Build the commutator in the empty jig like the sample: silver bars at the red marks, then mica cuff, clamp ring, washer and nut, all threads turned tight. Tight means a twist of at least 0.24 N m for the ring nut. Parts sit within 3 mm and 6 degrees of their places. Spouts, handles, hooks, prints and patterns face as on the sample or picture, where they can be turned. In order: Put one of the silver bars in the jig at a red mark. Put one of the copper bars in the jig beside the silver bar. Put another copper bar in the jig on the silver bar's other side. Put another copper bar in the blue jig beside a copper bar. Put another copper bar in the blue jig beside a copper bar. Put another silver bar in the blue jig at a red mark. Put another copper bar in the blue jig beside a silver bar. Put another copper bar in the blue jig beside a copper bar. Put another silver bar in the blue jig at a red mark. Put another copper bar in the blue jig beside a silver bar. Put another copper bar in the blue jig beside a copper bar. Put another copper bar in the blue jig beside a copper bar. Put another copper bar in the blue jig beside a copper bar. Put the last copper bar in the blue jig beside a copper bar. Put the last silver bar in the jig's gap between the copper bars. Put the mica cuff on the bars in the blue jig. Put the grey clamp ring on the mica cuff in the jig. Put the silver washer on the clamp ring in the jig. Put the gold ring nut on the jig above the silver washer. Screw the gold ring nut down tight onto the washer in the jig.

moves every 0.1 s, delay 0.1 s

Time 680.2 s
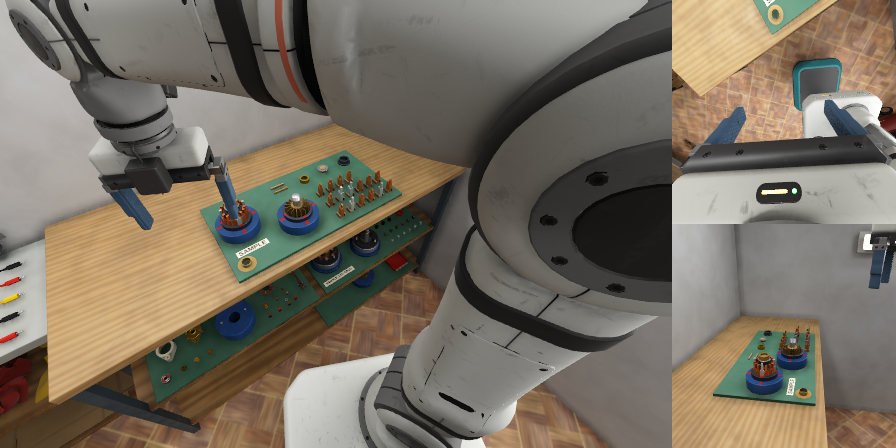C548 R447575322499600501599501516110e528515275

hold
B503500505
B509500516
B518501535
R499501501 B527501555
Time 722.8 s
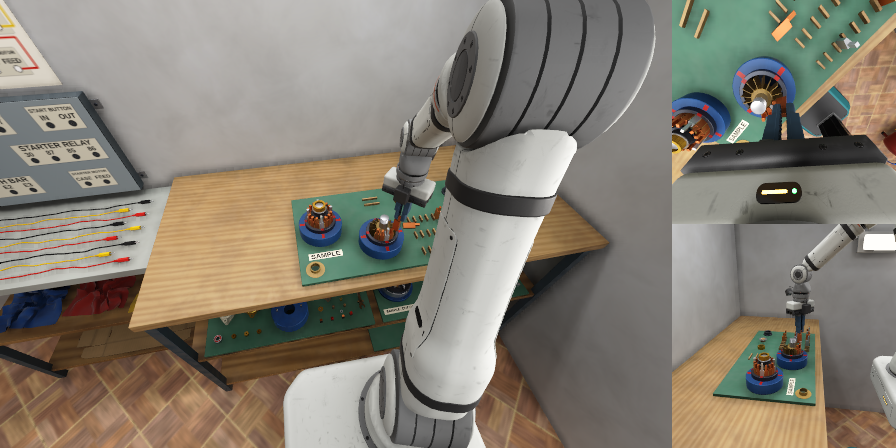C548 R544635379500600500583500443007e535521305

R497514502
R496515503
R497515502501500501500
R499514501
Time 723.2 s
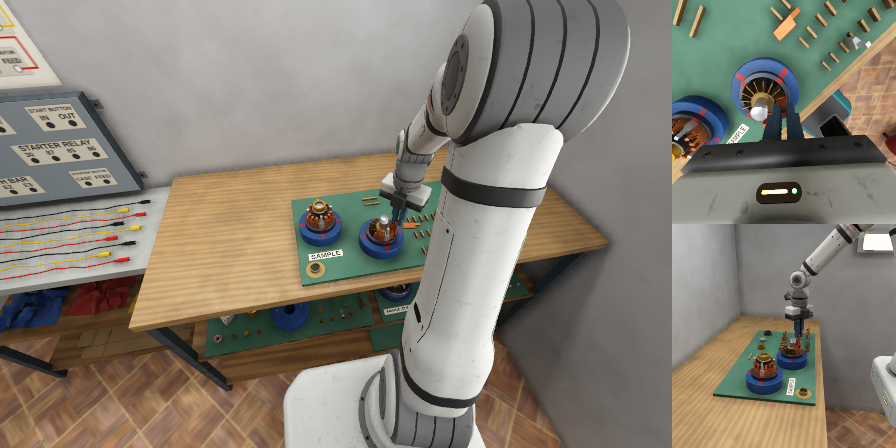C548 R543641380500600500583500443007e535522308

R500512501
R500511500
R500508500
R500505500
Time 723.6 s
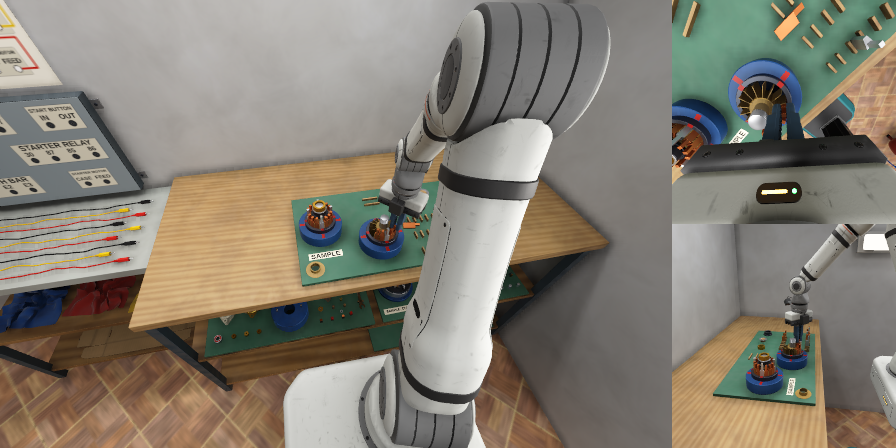C548 R543646380499600501582501443007e536523312

hold
hold
R500501500500500500510
R500501500500500500508
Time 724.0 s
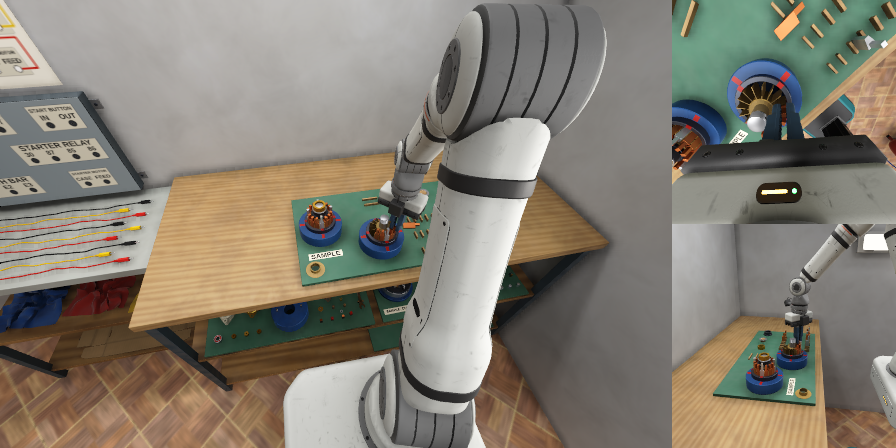C548 R542647380499600501582501443007e536524313

hold
hold
R500499500
R500495500
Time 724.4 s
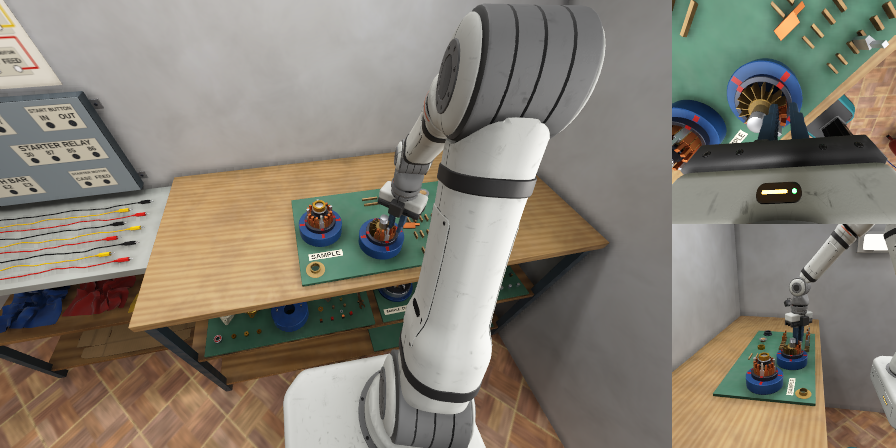C548 R542647380499600501582501443015e536524313

R500489500
R500486500
R500487500
R500492500
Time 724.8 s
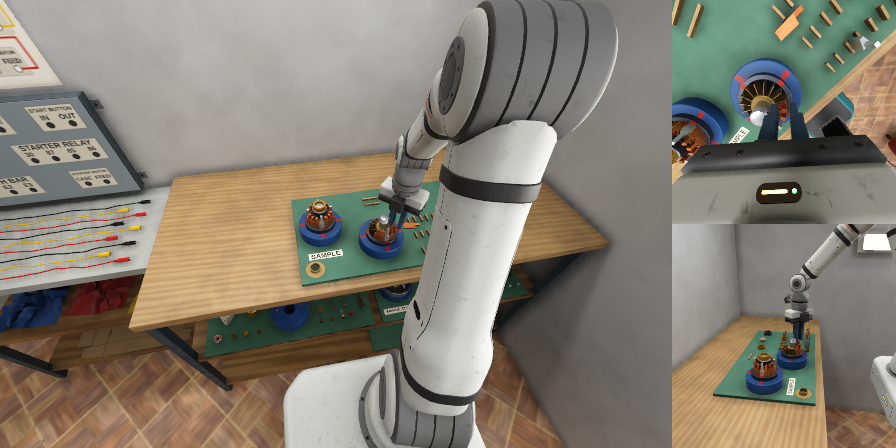C548 R542643380499600501582501443015e535523311

hold
hold
hold
R500494500500500500507
R501488501500502500500
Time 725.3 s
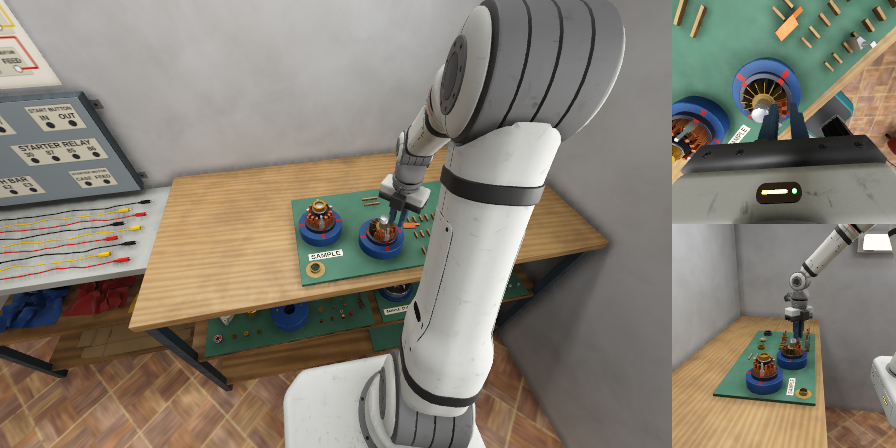C548 R542642380499600501582501443015e535522309

R505487508500509499500
R511493516500517499500
R516507524499527500500
R518519526499535500500
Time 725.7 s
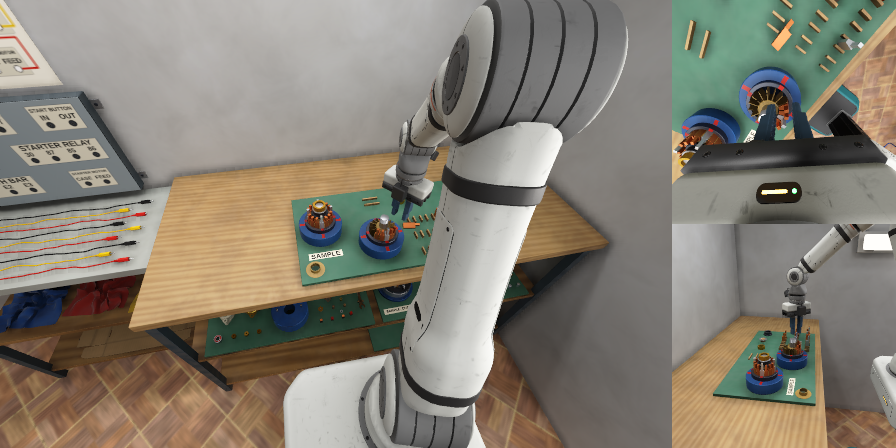C548 R545637383500600501575500434022e536522309

R518526527500540500500
R516527525500540499500
R515527522500536500500
R513526520500531500500
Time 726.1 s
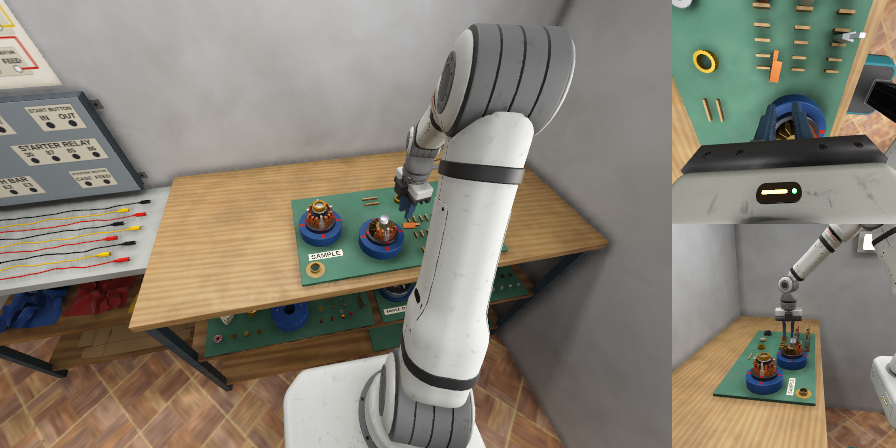C548 R552646394500600500532500405022e540529322

R510521514501522500500
R505516507501512499500
R501508502
R500503501500501500500
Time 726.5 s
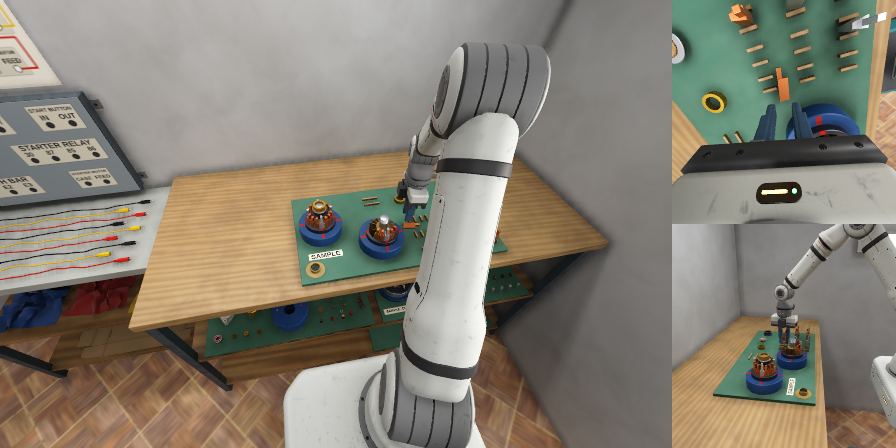C548 R556656400500600500500500400022e543535331

R500500500
hold
R500501499500500500503
R500509499
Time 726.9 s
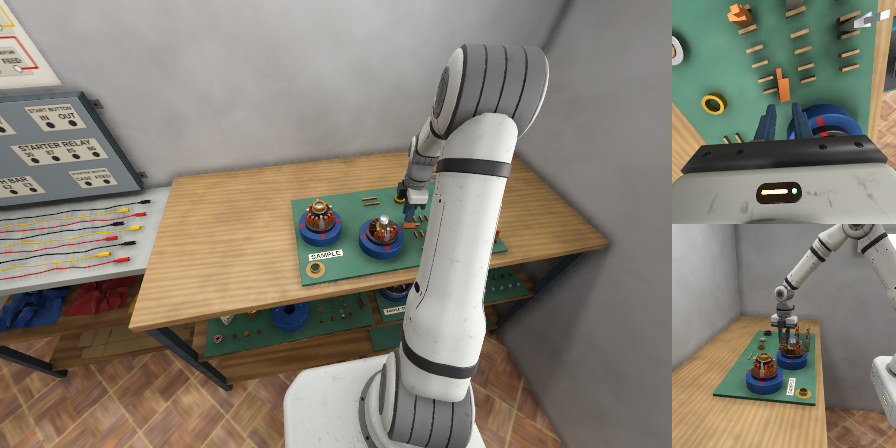C548 R556656400500600500499500400022e543535332

R501518499500499500500
R501523499
R501521499
R500515500
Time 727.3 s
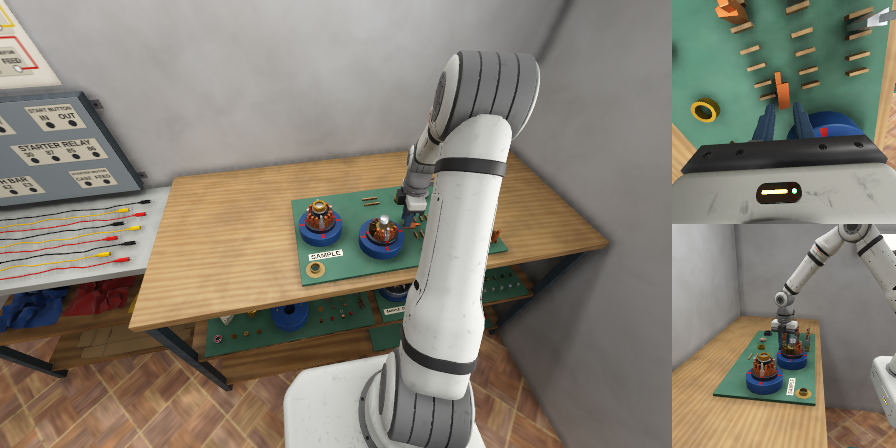C548 R556662400500600500500500400025e543538335

R500509500
R500505500
R500503500
hold
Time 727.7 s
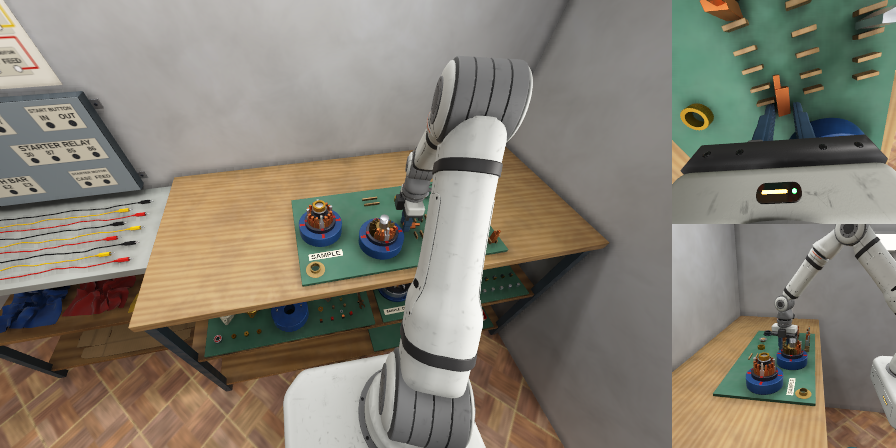C548 R556667399500600500500500400025e544540337

R500500500
hold
hold
R500500500500500500476
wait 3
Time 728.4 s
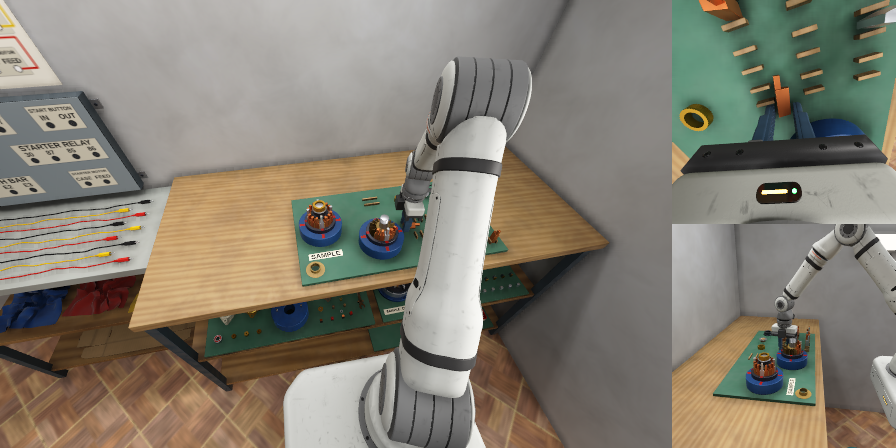C548 R556668400500600500500500400024e544540338

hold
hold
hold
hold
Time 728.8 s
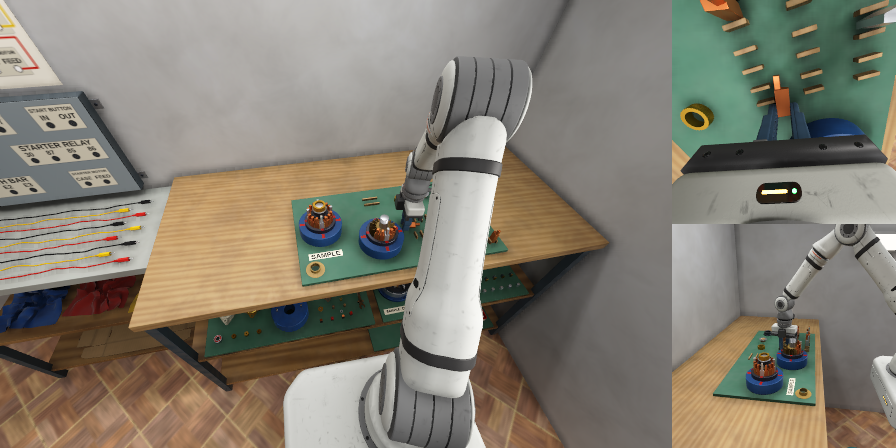C548 R556667400500600500500500400017e544540338

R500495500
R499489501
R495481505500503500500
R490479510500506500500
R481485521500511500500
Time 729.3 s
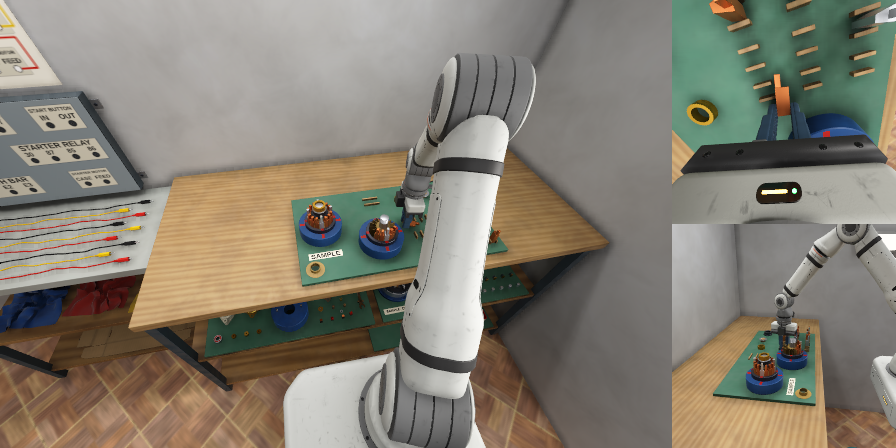C548 R555664400500600500498500400018e543538336

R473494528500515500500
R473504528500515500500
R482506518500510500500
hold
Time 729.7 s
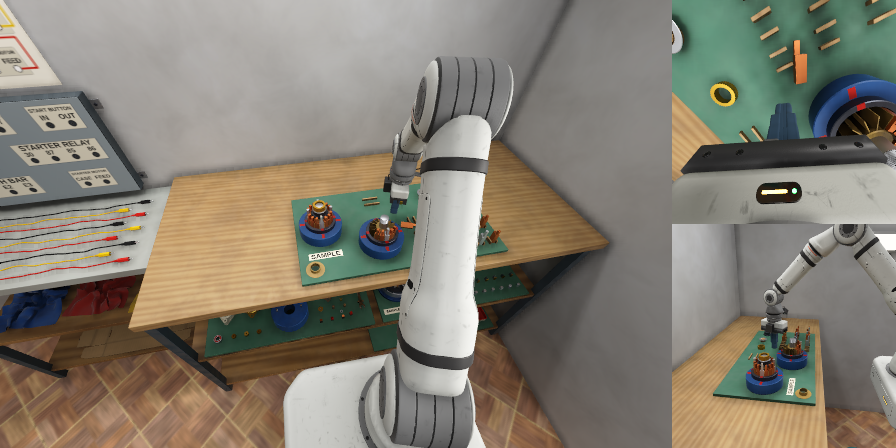C548 R547660409500600500483500402000e538541339

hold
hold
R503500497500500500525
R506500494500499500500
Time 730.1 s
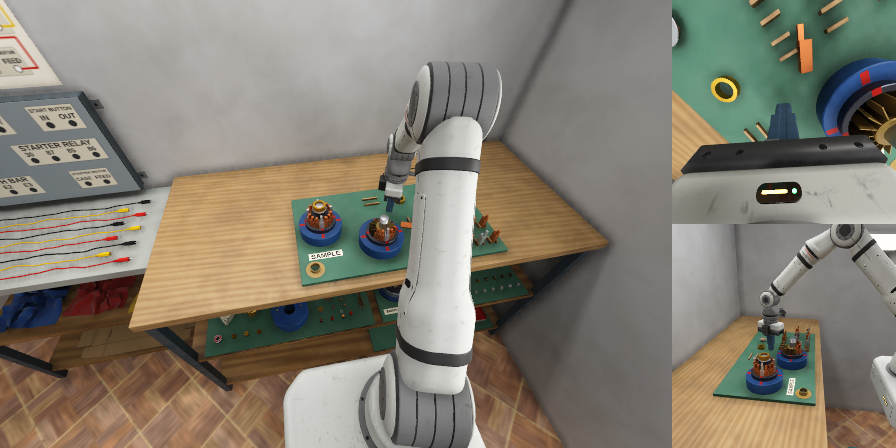C548 R545661412500600500477500403000e538542341

R512499487500497500500
R517498481500496500500
R521498478500496500500
R520498479500496500500
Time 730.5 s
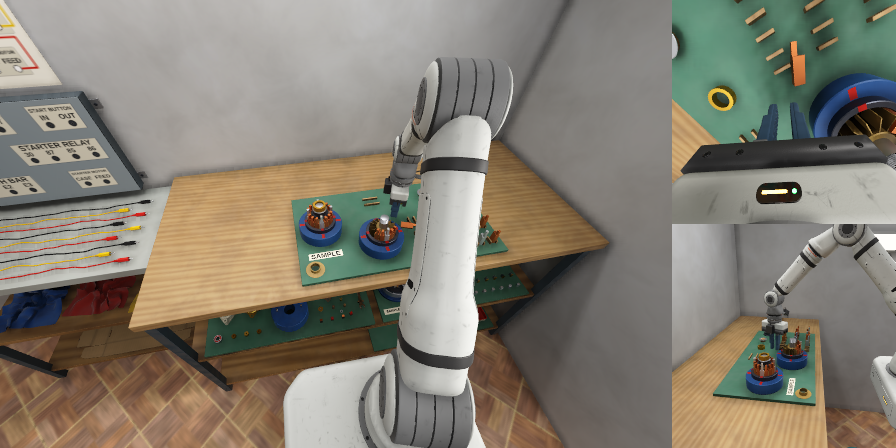C548 R549661407500600500480500402021e540540338

R515500484500497500500
R509501490500498500500
R504501496
hold
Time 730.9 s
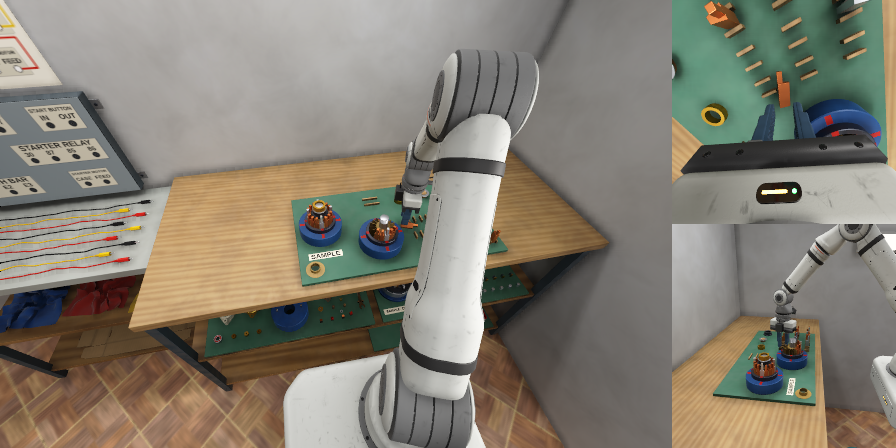C548 R555661401499600500484500401025e543537334

hold
hold
R500505500500501500500
R500511500500503500500
R500515500
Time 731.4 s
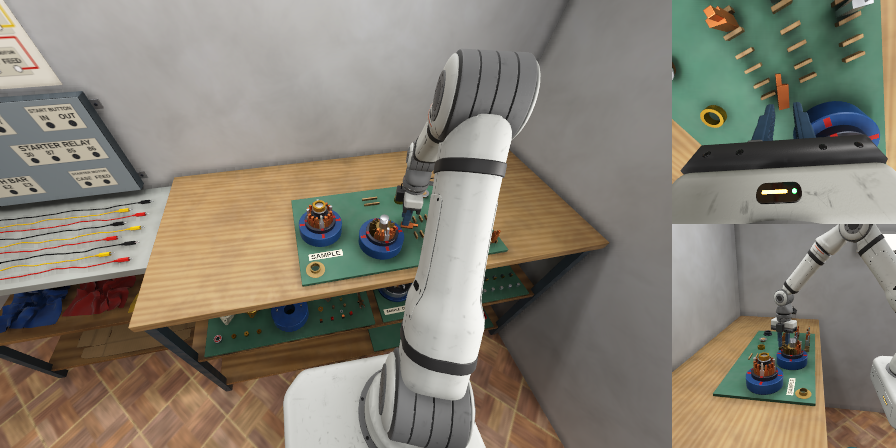C548 R555661400500600500484500401025e543537335

R500514500
R500510500
R500506500
R500502500
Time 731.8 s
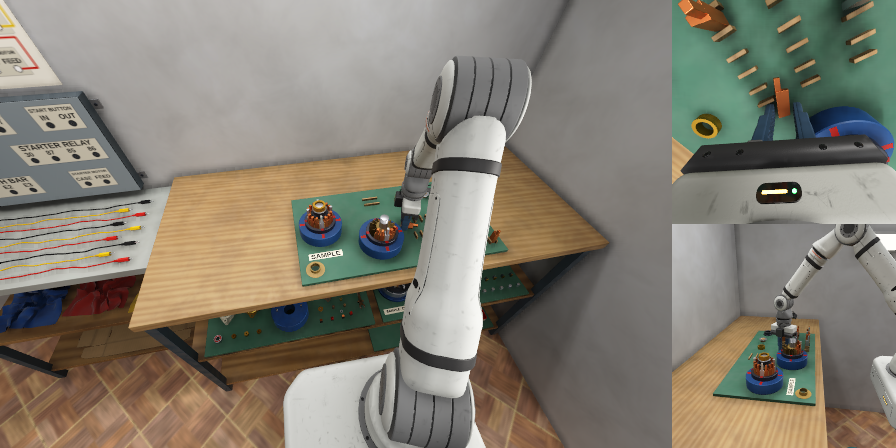C548 R555667400500600500482500402025e544540338

hold
R500500500
hold
R500500500500500500475
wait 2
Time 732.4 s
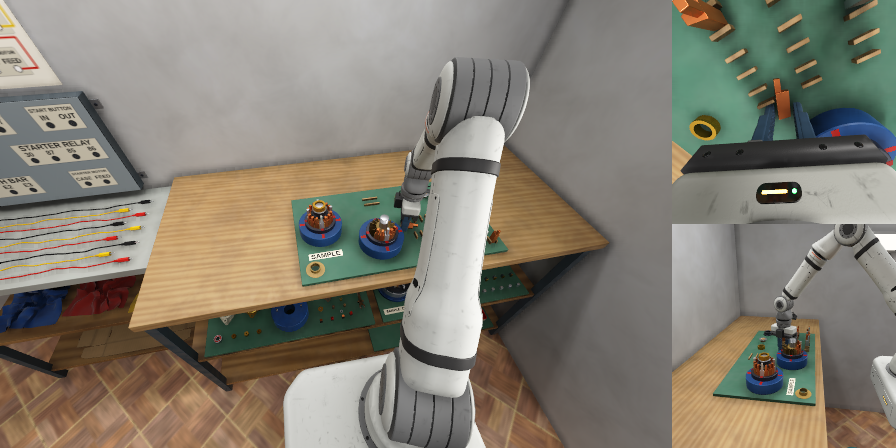C548 R555668400500600500482500402025e544540338

hold
hold
hold
hold
R499500500500502500500
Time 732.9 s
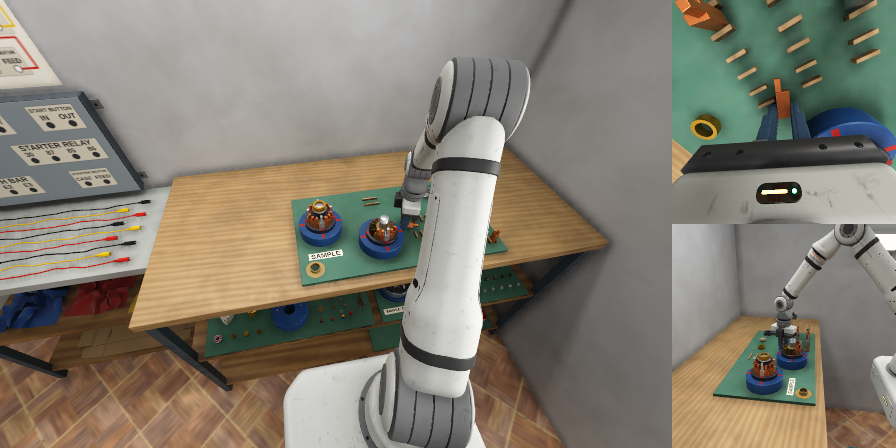C548 R555667400500600500482500402017e544540338

R497500501500506500500
R493500503500511500500
R489500505500515500500
R486501508499515500500
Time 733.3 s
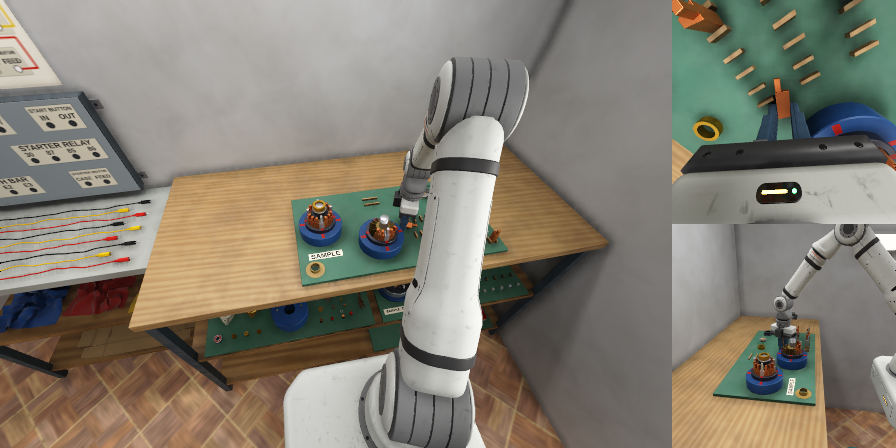C548 R554667401500600500474500403017e543540338

R486501510500513500500
R486501512500505500500
R486501512500497500500
R488501511500492500500
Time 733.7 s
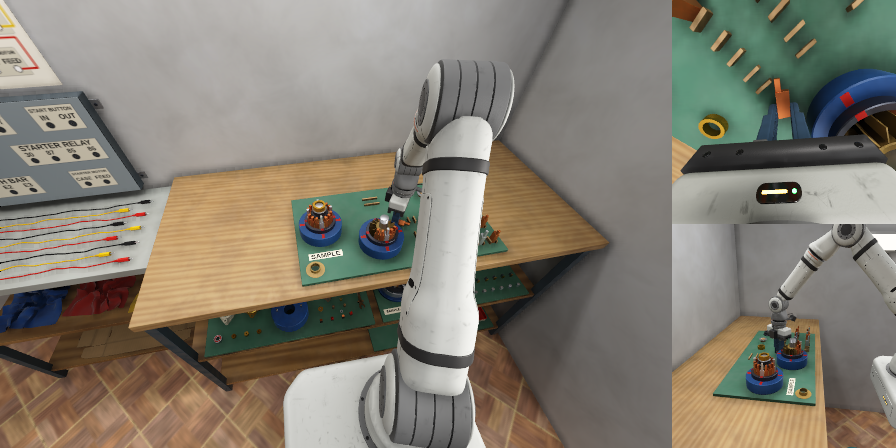C548 R549667405500600500458500409017e540542340

R489501509500491500500
R492501506500493500500
R495501504500495500500
hold
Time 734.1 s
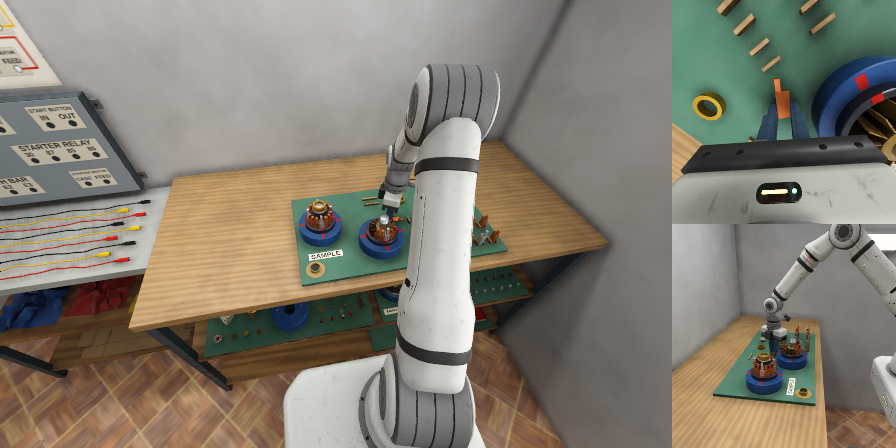C548 R545667408500600500468500405017e538543342

R499501501
hold
hold
R500501500500500501513
hold
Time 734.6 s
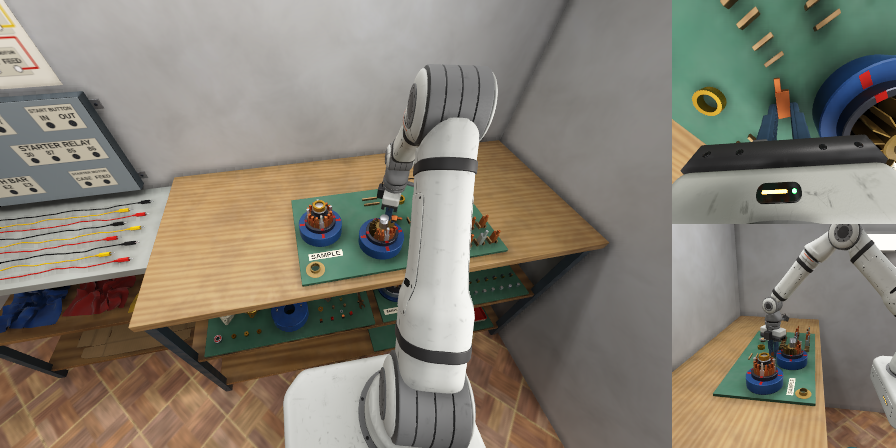C548 R544667409500600500470500405017e537543342

R500501500500500500500
hold
hold
R500499500
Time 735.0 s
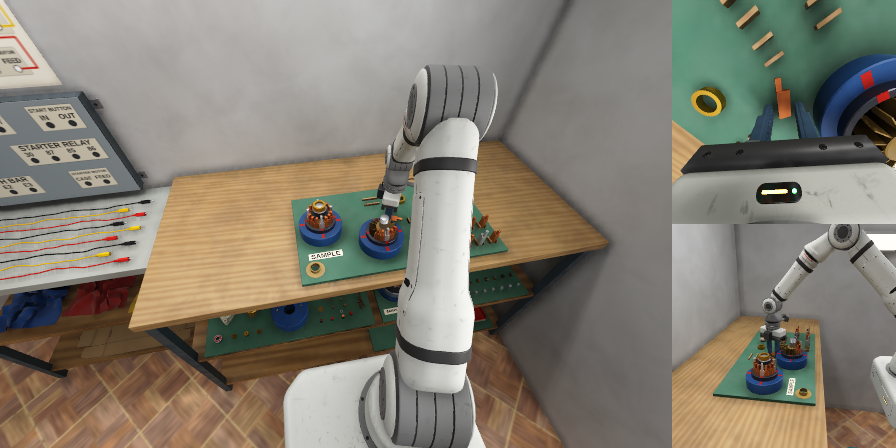C548 R544667409500600500470500405030e538544342

R500497500
R500493500
R501487500501500502500
R502481499502500505500
R504482498503500510500
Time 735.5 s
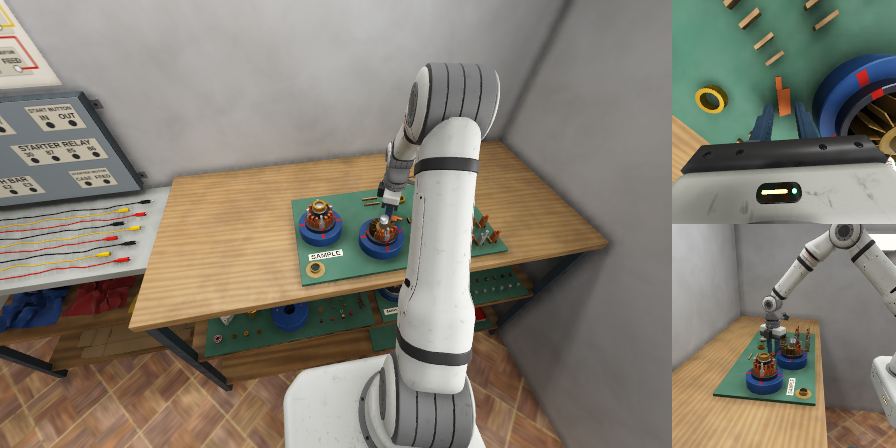C548 R544665409499600500470500405030e538542341

R507488497504500516500
R510494497506500522500
R511497497508500525500
R511497496508500525500
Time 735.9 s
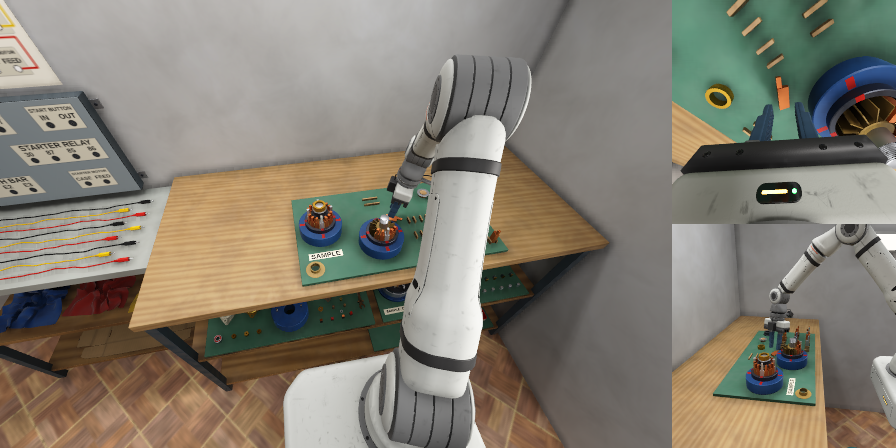C548 R546660408483598505470500405030e545539337

R511497497508500525500
R511496498508500524500
R511497498508500522500
R509497498506500518500
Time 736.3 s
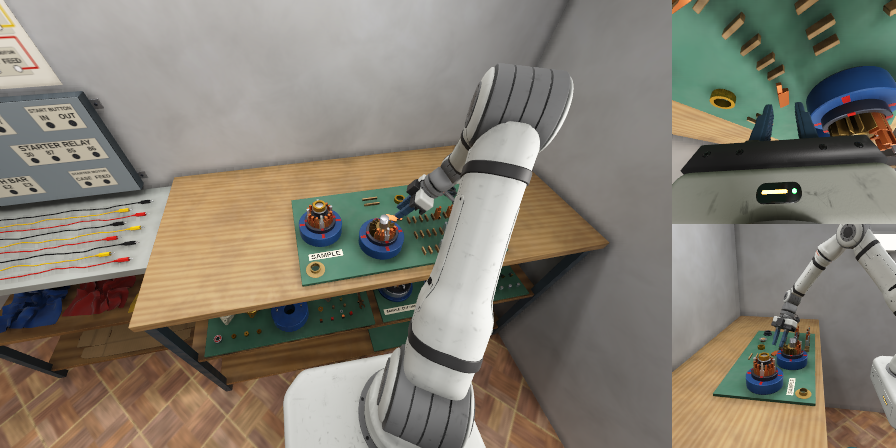C548 R551659406451586515470500405030e557543336

R506498498504500512500
R503499499502500507500
hold
hold
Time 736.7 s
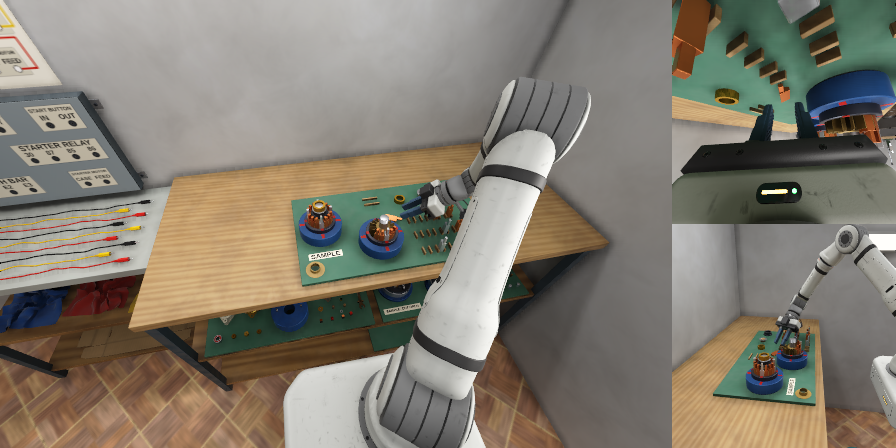C548 R554658406433571521470501405030e565547337

hold
R494506501500501500500
R488513502
R485517503499501499500
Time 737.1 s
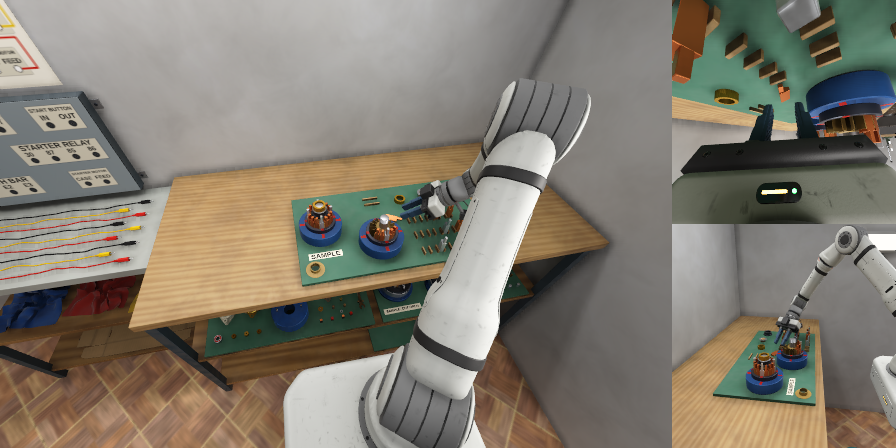C548 R554658406432570522469500405030e565547338

R486515504
R490511504500501500500
R493507502
R496504501
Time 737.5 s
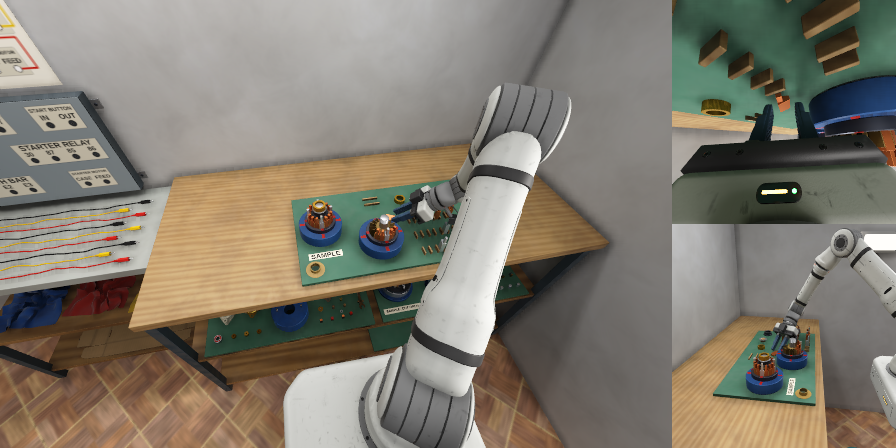C548 R548665407433571522468500405030e563550342

hold
R499501500
hold
R500500500
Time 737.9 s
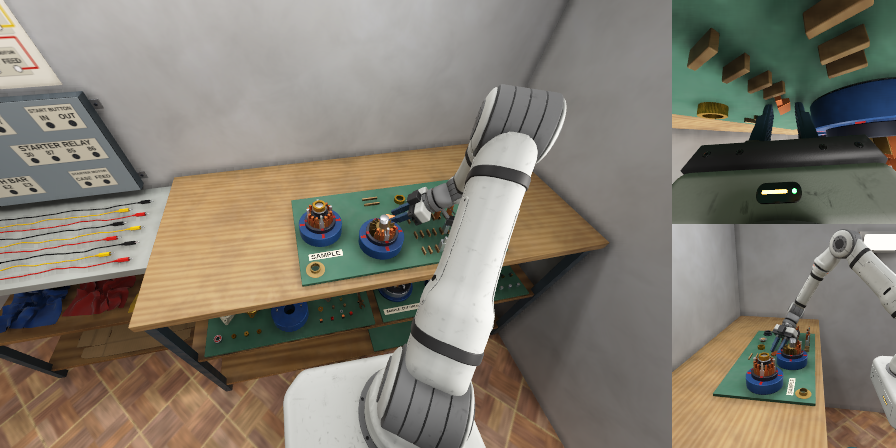C548 R547666408433571522468500405030e563550342

hold
R500500500500500500470
hold
hold
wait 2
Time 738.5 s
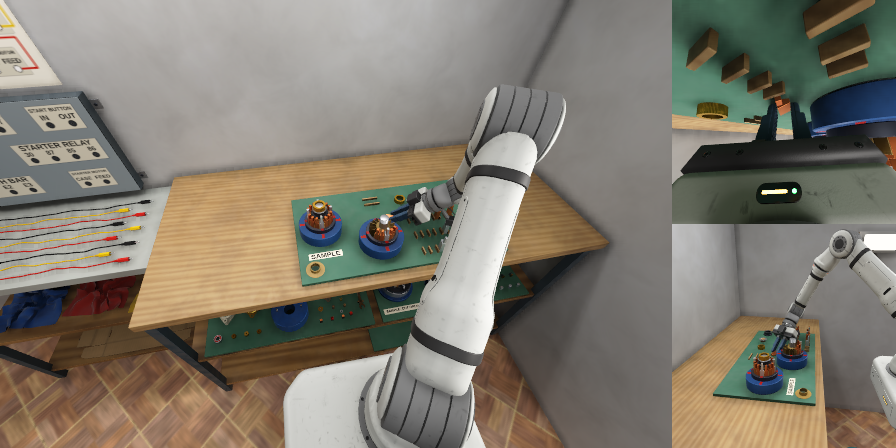C548 R547666408433571522468500405018e563551342

hold
hold
hold
R500495500
R500489500499500499500
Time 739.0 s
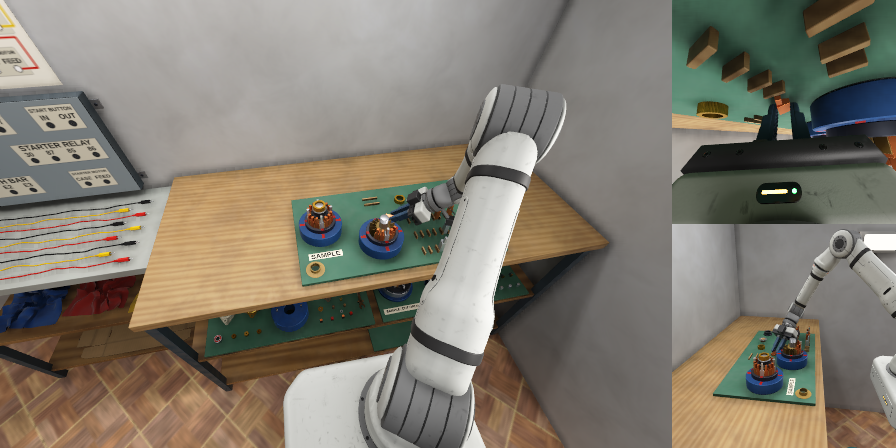C548 R547666408433571523468500405017e563550342

R500482500498500497500
R501479500496502493500
R501485500492503486500
R501494499488505481500
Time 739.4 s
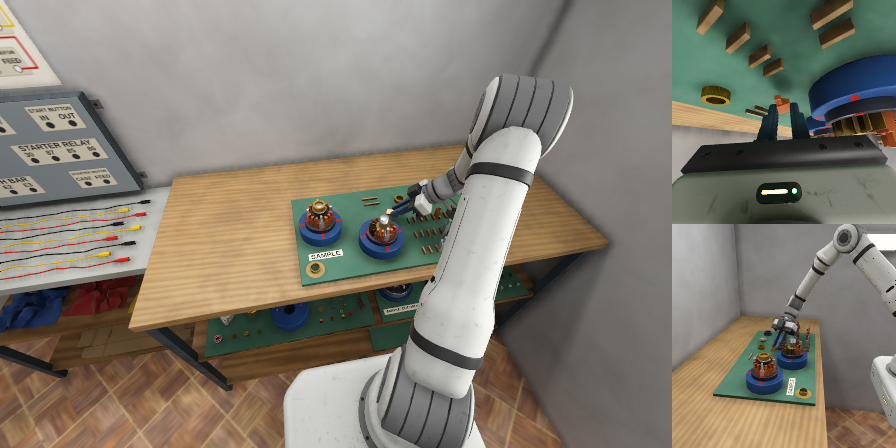C548 R547660408436574521467499406016e560546339

R501500500486506477500
R503501499485506475500
R503501499485506475500
R503501499485507475500
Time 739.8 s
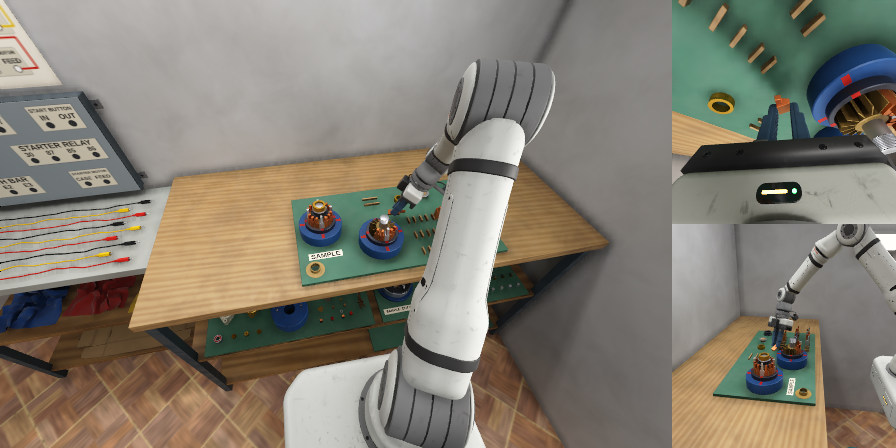C548 R548658407467594507458492410016e550540337

R504500500485507475500
R504499499485507475500
R504499498485507475500
R504498498485506474500
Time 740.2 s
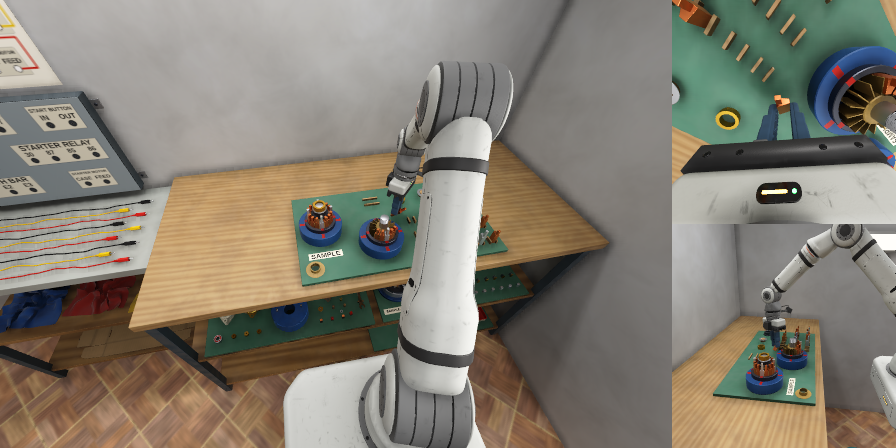C548 R549658407500599488446490416016e541542340

R503497499485506474500
R503496499485507475500
R502495499485507475500
R502495499486506476500
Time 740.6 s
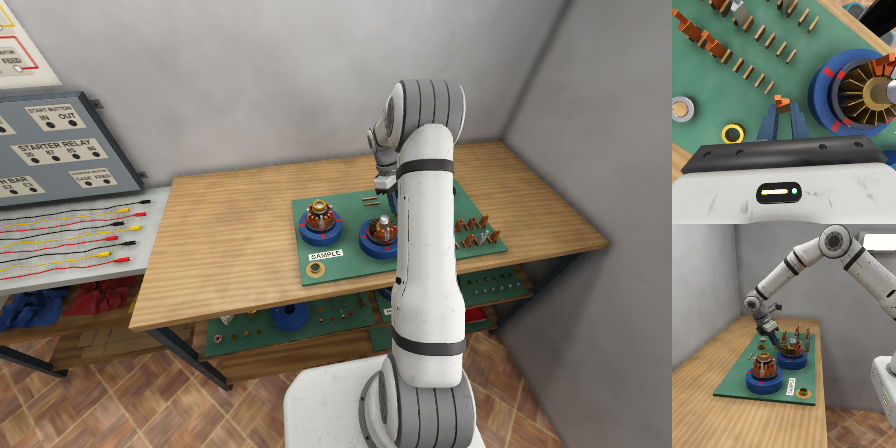C548 R550657407531589466435494424016e532550349

R500500499488505480500
R500505499491504485500
R501511499495502492500
R500513499498501497500
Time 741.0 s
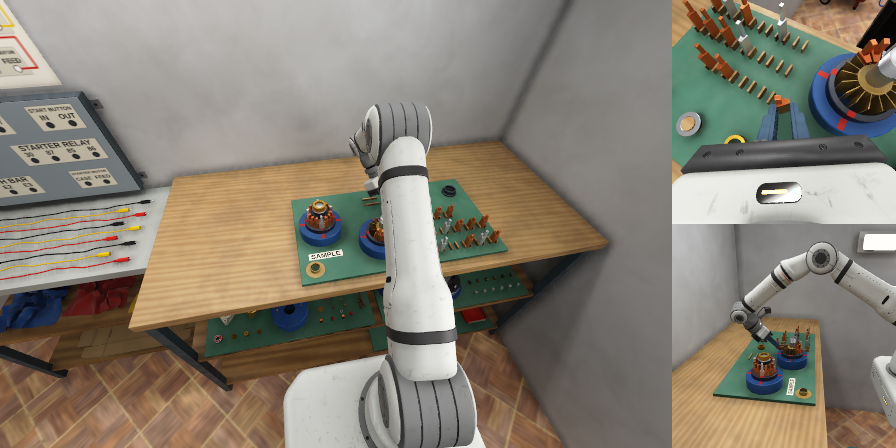C548 R550658406549572451430500429016e526562357

R500511499
R500507500
hold
hold
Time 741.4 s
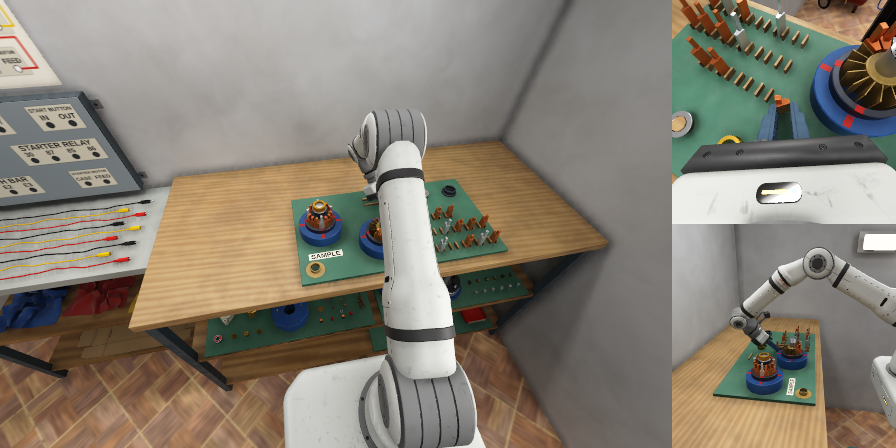C548 R550662406550571450429500429016e525566360

hold
hold
R500501500503500503500
R500502500506500506500
R500502499505500505500
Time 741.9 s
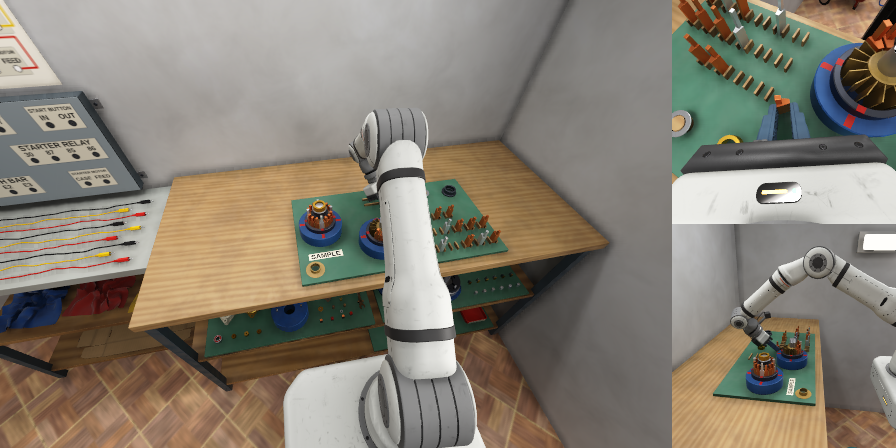C548 R550662406548574452429500429016e526565359

R500502499
R500503500
R500502500
R500500500
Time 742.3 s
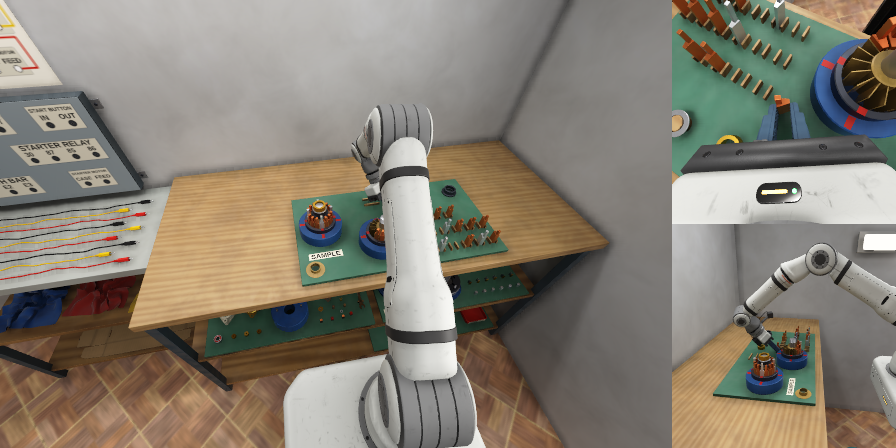C548 R550663406546576454429500429016e527563358

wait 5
R500500500500500500513
hold
hold
hold
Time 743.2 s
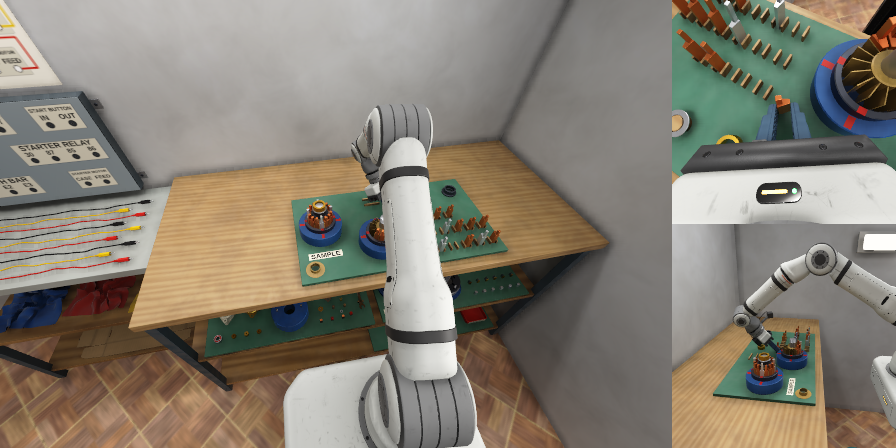C548 R550663406546576454429500429022e527563358

hold
hold
R500498501
R498494503
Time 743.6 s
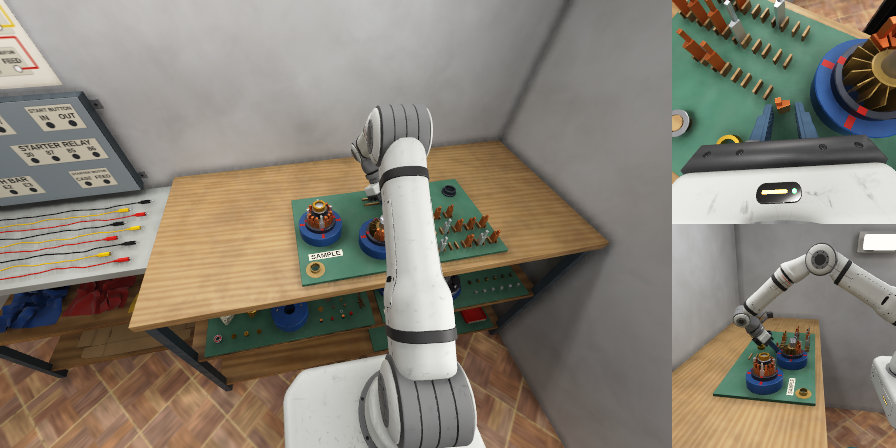C548 R550663406546576454429500429029e527563358

R495489505501500502500
R492483507504500504500
R493480506508500508500
R498481503514500514500
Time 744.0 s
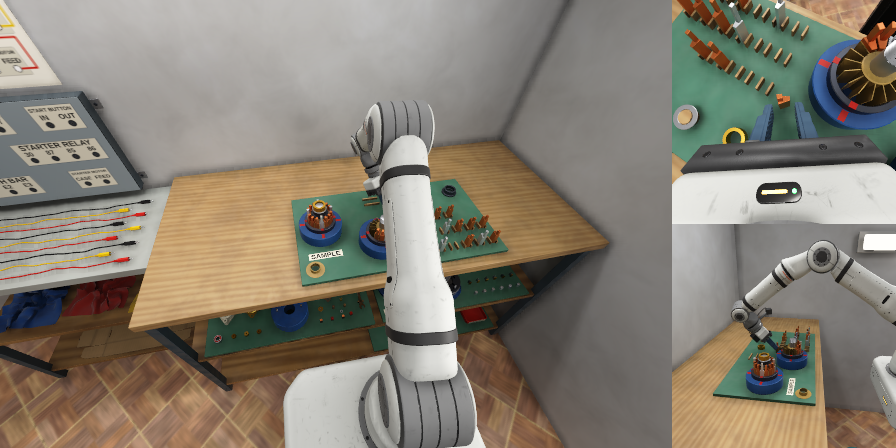C548 R548658409543580457429500429029e527561357

R503484499519500519500
R506485496521500522500
R506488495521500521500
R508495494519500519500
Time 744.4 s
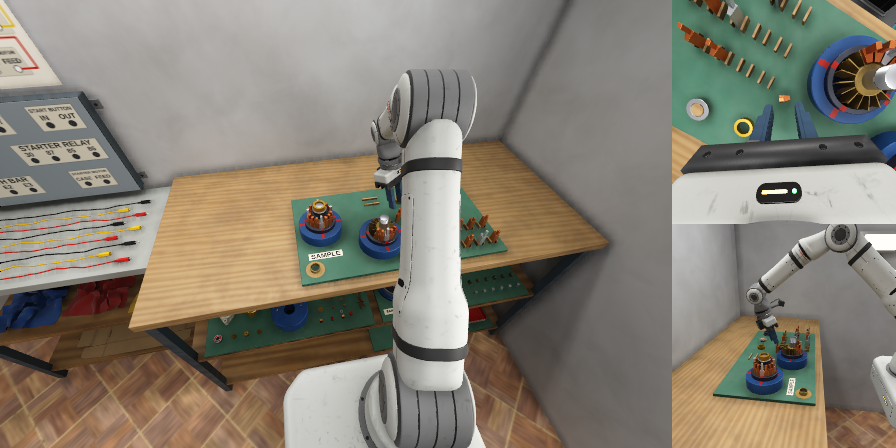C548 R549652408520596480430500429029e533545344

R509501494515500515500
R508504495510500511500
R505503497506500506500
R502502498
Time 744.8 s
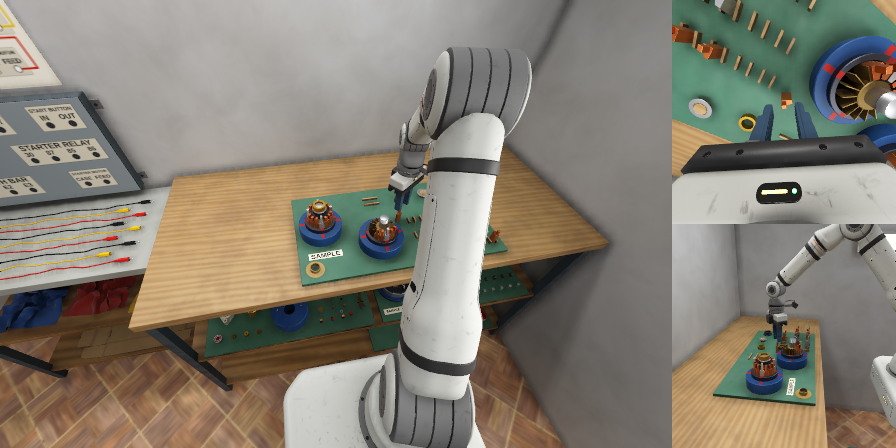C548 R552652406501600499430500429029e540536334

hold
hold
hold
R500505500499501501486
R500511500
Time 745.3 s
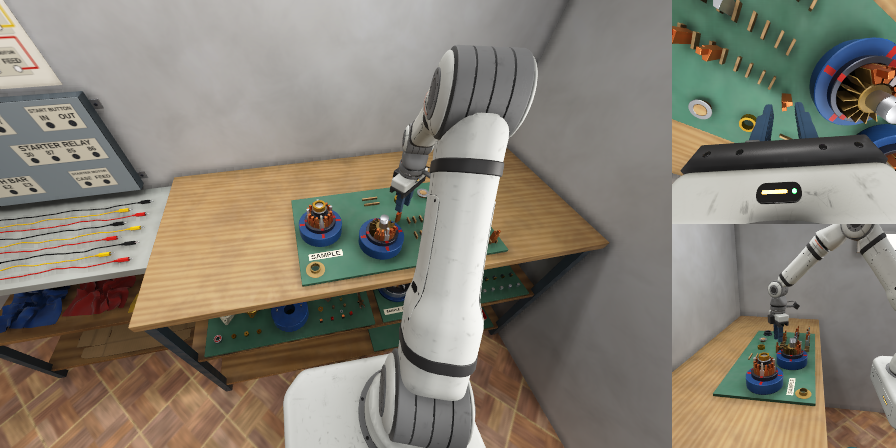C548 R553652406500600501430501429029e541536333

R500513500
R500510500500501500500
R500505500
hold
